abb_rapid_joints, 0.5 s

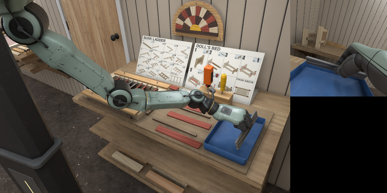R joints 56 30 49 -64 -37 99, 417 -697 925, 22 -52 -82, -35 -83 43, 0, tips 20 43 148, 22 65 150, 8 54 76, -13 52 67. Torso joints 770. Camera -413 -659 1642, 73 40 -56, 41 -91 -12
MoveAbsJ [56.5,30.2,49.3,-64.3,-36.5,98.8], vmax, fine, tool0;
g_MoveTo 0.0;
Set_thumb [19.8,43.2,148.3];
Set_index [22.1,65.0,149.8];
Set_middle [7.8,54.3,76.1];
Set_ring [-13.4,51.6,67.4];
Set_torso [769.6];

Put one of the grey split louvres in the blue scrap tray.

MoveAbsJ [56.2,36.6,28.3,-85.1,-32.9,124.1], vmax, fine, tool0;
Set_thumb [23.0,56.3,144.3];
Set_index [23.3,54.9,146.0];
Set_middle [7.8,53.4,76.6];
Set_ring [-13.3,50.7,67.9];
